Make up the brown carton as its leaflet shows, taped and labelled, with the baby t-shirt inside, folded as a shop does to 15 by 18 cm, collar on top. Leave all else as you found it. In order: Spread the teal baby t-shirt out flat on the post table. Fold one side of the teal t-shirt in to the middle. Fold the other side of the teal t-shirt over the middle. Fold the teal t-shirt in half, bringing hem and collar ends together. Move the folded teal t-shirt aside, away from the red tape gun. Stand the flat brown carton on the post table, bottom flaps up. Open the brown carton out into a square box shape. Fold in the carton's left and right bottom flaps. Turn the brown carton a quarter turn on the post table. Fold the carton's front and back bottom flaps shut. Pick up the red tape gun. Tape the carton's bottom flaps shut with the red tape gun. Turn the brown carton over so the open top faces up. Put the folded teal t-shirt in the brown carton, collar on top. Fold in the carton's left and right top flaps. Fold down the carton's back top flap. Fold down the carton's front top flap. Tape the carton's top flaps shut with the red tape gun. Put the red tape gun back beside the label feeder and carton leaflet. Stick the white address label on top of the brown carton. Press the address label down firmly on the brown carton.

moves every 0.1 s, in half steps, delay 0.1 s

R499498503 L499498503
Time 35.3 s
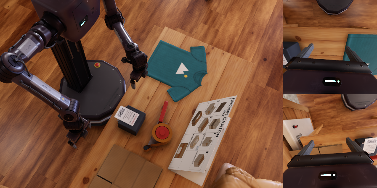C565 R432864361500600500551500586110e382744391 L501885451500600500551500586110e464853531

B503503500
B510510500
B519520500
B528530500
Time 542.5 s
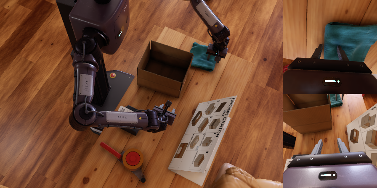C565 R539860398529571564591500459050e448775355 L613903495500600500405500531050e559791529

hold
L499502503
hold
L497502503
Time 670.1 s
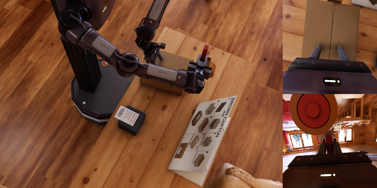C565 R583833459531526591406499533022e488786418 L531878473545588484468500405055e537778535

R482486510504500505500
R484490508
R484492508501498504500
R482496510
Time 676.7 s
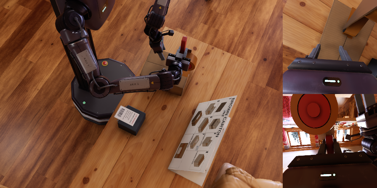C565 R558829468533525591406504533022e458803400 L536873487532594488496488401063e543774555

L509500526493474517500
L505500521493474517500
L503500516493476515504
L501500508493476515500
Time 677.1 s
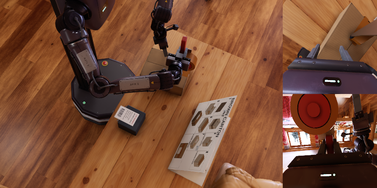C565 R558829468532525591406504533022e458803400 L538873493521597487520483404071e543775568

L499500504493476515503
L498500501493476515500
L497500499491474516504
L499500498491472518500
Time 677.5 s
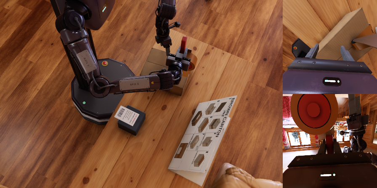C565 R558829468532525591406504533022e458803400 L538873493512598485540481410078e542777573

L501500497492470520503e497506516
L501502497492470520500
L502502495489470518503
L502502495489470518500
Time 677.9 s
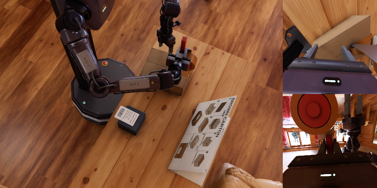C565 R558829468532525591406504533022e458803400 L539873493502598480562483423084e541779577

L504500494490470520503
L505502496492470520500
L504502494491470518503
L504502494491472518500
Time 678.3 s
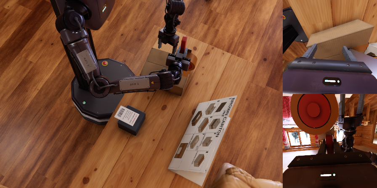C565 R558829468532525591406504533022e458803400 L540874491493596472580489441090e539782581

L504502494491474516503
L502502495493478515500
L502502495494480513503
L502502495495482510500
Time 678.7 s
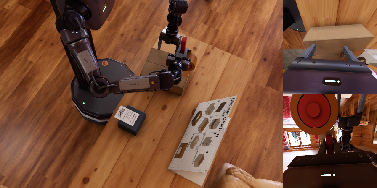C565 R558829468532525591406504533022e458803400 L541875490487593465590496457096e537785584

L503502497496486508503
L503504497496490508500e501500497
L501504497
R496508501 L499504498498498501500
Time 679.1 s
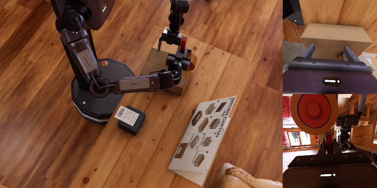C565 R558829468532525591406504533022e458803400 L542876489485591461594501467099e537786584

L497506499
L497508499
L497508497
L496510495
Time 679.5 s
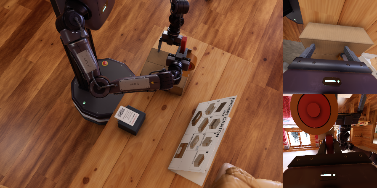C565 R558829468532525591406504533022e458803400 L542877488485591460594501467099e537787584

L496508495
L497506497
hold
hold
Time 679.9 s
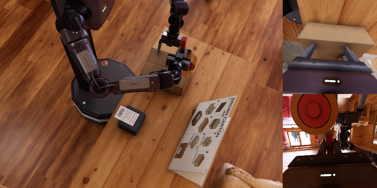C565 R558829468532526591406504533022e459803400 L542878488486591460594500467099e537787583

hold
L497506499
L497508499
hold
L497510499
hold
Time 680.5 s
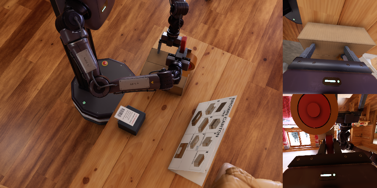C565 R558829468533526591406504533022e459803401 L542878488486591460595500467099e537787583

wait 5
L497508499
hold
hold
R492508503
R485506505499500496500
R479506505498500494500
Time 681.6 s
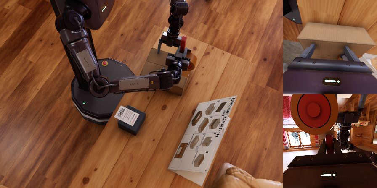C565 R557829469533526591406505533022e457804400 L542878488486591460595500467099e537787583

R475506507498500494500
R475506507498500494500
R477506506498500494500
R477506506499500496500
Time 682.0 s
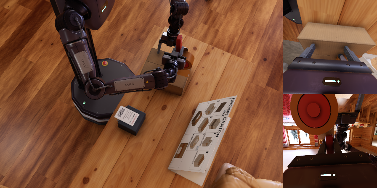C565 R553829470534525591406509533022e453805399 L542878488486591460595500467099e537787583

R477506508499500496500
R477506508498500494500
R477506506498500494500
R477508506499500496500
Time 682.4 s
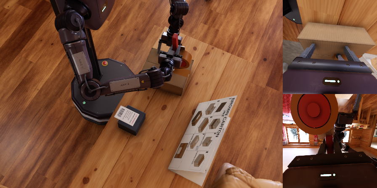C565 R548829472535525590407514533022e447806398 L542878488486591460595500467099e537787583

R477508506497500497500
R477508506497500497500
R477508506499500496500
R477508506499500496500
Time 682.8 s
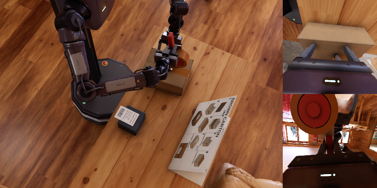C565 R543829473536525590407519532022e443807396 L542878488486591460594500467099e537787583

R477508508499500498500
R481508507499500498500
hold
hold
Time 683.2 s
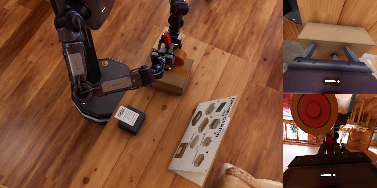C565 R540829474537525589408522532022e440807396 L542878488486591460594500467099e537787583

hold
R492508501
R482506504499500498500
R475506507497500497500
R475506507497500497500
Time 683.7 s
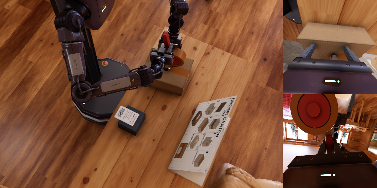C565 R538829475538525589408524532022e437807395 L542878488486591460594500467099e537787583

R475504507499500496500
R475504507499498496500
R475506509499498496500
R477506508499500496500
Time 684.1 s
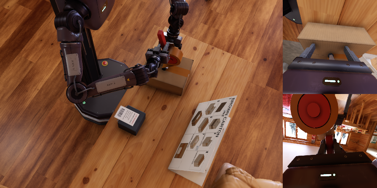C565 R533829476538525589409528531022e433806394 L542878488486591460594500467099e537787583

R475506507499500496500
R475506507499500496500
R477506508499500496500
R477506506499500496500
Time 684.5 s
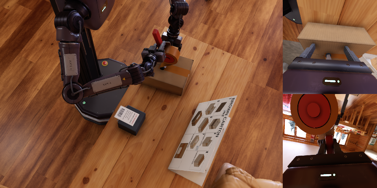C565 R529830478539524589411533531022e428805394 L542878488486591460594500467099e537787583

R475506507499500496500
R475508509499500496500
R475508509499500496500
R475508507499500498500
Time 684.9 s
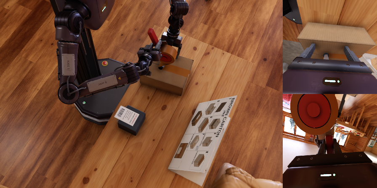C565 R524830480541524588413538530022e423804393 L542878488486591460594500467099e537787583

R480506505500500500500
hold
hold
hold
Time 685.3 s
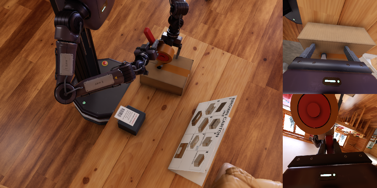C565 R521830480541523588414540530022e421803393 L542878488486591460594500467099e537787583

R492506503500500500500
R483508506499500498500
R477508508499500498500
R475508509499500498500
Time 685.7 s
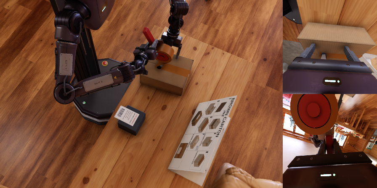C565 R520831481542523588415543530022e419802392 L542878488486591460594500467099e537787583

R475506507499500498500
R475506507499500498500
R475506509499500496500
R477508508499500496500
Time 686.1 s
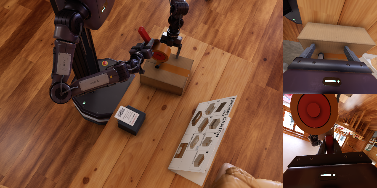C565 R515831483543523587417547529022e415800392 L542878488486591460594500467099e537787583

R477506508499500496500
R475508509499500496500
R475508509499500496500
R475508509499498498500
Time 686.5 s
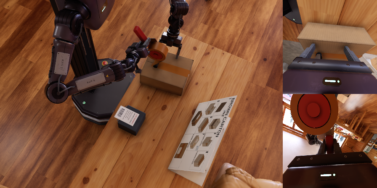C565 R511832484545522587419552528022e412799391 L542878488486591460594500467099e537787583

R477510508499498498500
R475510509499500498500
R475508509499500498500
R475510509499500498500
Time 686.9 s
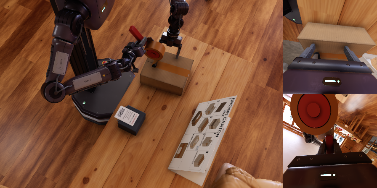C565 R506833486545521587423557527022e409796391 L542878488486591460594500467099e537787583

R483508506500500500500
R491506503
hold
hold
